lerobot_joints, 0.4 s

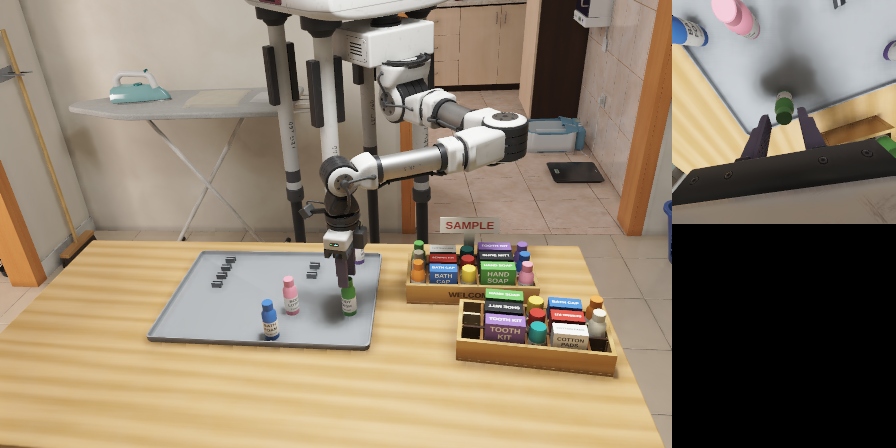R joints -2 90 91 109 91 89 33, 532 -379 100, 1 -1 -100, -64 77 -1, 37. Torso joints 686. Base. Camera 1364 -864 759, -76 43 -49, 53 85 -7
{"j1.pos": -1.9, "j2.pos": 90.4, "j3.pos": 90.8, "j4.pos": 109.0, "j5.pos": 90.6, "j6.pos": 88.9, "j7.pos": 33.5, "grip.pos": 34, "t1.pos": 686.2, "forward.pos": 0.0, "left.pos": 0.0, "turn_left.pos": 0.0}

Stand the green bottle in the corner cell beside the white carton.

{"j1.pos": -2.0, "j2.pos": 89.8, "j3.pos": 91.8, "j4.pos": 109.0, "j5.pos": 91.6, "j6.pos": 88.1, "j7.pos": 33.4, "grip.pos": 34, "t1.pos": 686.3, "forward.pos": -0.1, "left.pos": -0.1, "turn_left.pos": 0.0}
